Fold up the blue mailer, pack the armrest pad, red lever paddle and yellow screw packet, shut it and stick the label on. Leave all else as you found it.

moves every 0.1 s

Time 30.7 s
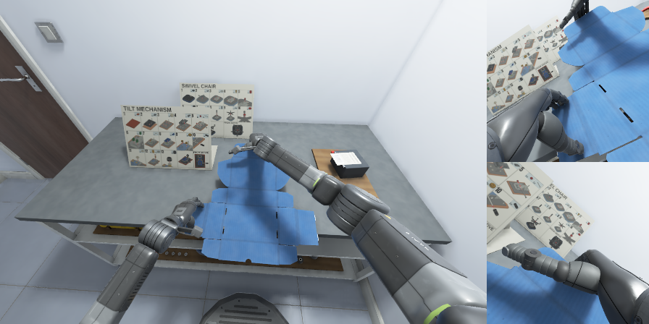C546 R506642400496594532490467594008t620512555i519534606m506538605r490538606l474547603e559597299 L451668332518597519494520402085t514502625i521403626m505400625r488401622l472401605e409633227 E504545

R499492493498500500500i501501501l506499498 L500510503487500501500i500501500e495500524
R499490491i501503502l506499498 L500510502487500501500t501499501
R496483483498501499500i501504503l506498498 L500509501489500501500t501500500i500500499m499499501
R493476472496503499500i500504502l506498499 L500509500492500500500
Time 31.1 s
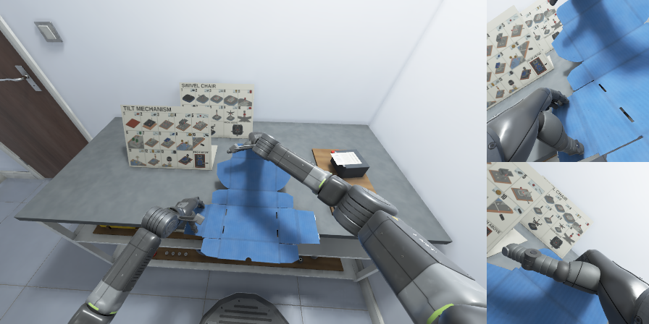C546 R505636394497596530491470595010t620512555i520537609m505538605r490538606l474547602e563597298 L451669332517599501493503400085t514503625i521404626m505401625r488401622l472401605e408632236 E504545

R489469463494505500500i500501501l506498499e511496500 Lt501500500i500498500
R487467456493505500500i500498498l506499499e509495501 Lt501500500
R488470451493504499500i500495497m500498499l506499498e508497500
R491476448492503499500i499493495m499497498l506499498e507500498
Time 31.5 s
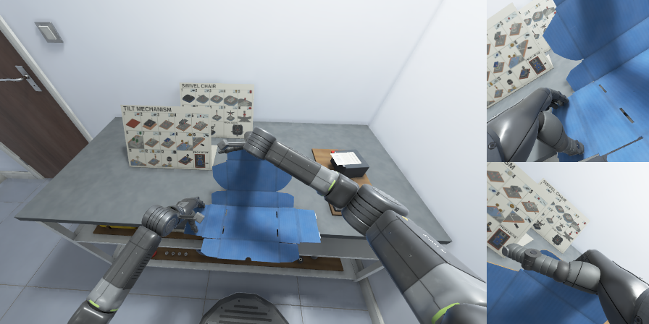C546 R501623374499598521497479598009t620512555i520536608m505537605r490538606l474547602e567596298 L452669333518598501493502400086t515502625i521402626m505401625r488401622l472401605e408632238 E504545

R493482446492501500500i499492494m500499499l506499498e508502497
R495486444493500500500i498493494l506498499 Lt500502500
R496493442493500499500i499497497m500501501l506498499
R496498442492500499500i500502501m500501501l506498499
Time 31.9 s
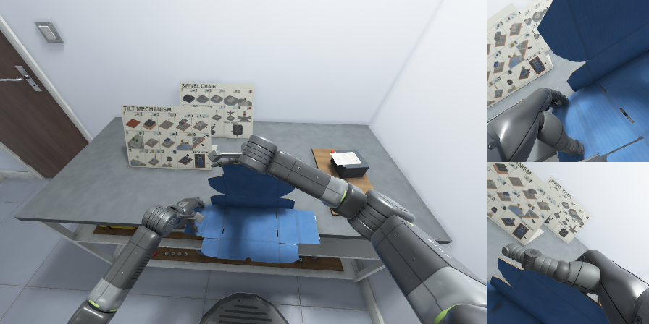C546 R499618350500599512498488599006t620512555i518530603m505537605r490538606l474547602e571598296 L451669333518598501493502400086t515502625i521402626m505401625r488401622l472401605e408632238 E504545

R496506443492500500500i501507505l506499498e501512492 Lt500501500
R496513442492500500500i502509506l506499498e500515490 Lt500499500i500501500m499499501
R496519444492500499500i501509506l506499499e498518488 Li500502500
R496522446492500499500i500507505l506499499e496520486 Lt500498500
